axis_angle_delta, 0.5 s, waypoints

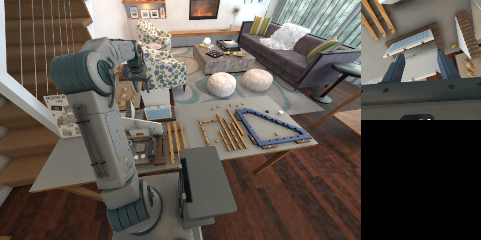R 63 -558 319, -1 0 -100, 97 -25 -1, 56. Base. Head -97 49. Camera -86 72 741, -8 -66 -75, -99 12 0

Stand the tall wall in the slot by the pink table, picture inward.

position: -3.4 -4.9 0.7; rotation: -0.01 0.00 -1.00 42.3
base: 0.0 0.0 0.0
head: 0.1 0.0
